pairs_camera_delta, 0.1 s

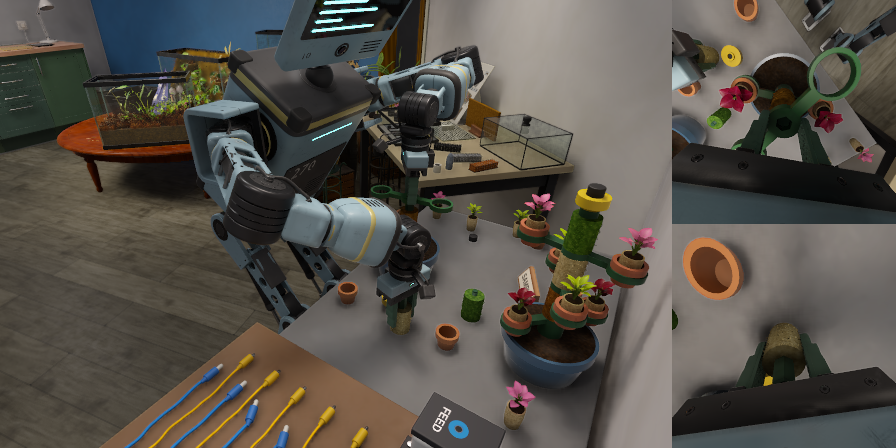R 145 205 909, 2 86 51, -82 31 -49, 43. L 181 -70 994, 1 87 50, 3 -50 86, 39. Base. Camera 1373, -2 -86 -50

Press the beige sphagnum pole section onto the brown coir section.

R: position x=+0 y=+0 z=+0 grip=-15 | L: position x=+0 y=+10 z=+6 grip=-4 | base forward=+0 left=+0 turn_left=+0.0
